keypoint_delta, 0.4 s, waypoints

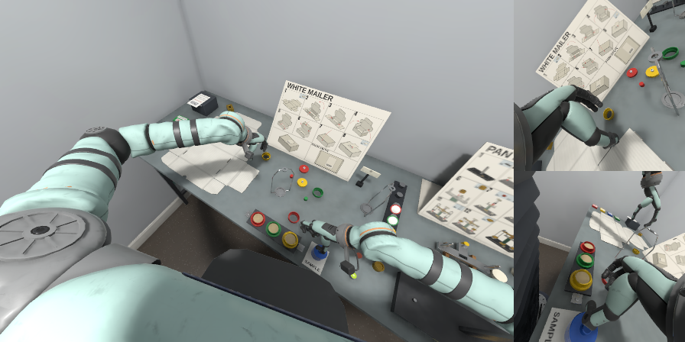R 158 582 139, -25 95 -17, -57 0 82, 30, tips 13 10 91, 13 69 92, 5 36 62. L -6 499 434, 0 100 0, -69 0 -72, 53, tips 13 -6 104, 17 -72 105, 3 -72 105. Base. Head 17 52. Camera 656, -1 82 58, 100 2 0

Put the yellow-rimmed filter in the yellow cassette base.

R642491469532508515527508523t500501500i500500500m500500500 L501500500496500496502500503t500500500i500500500m500500500 B500500500
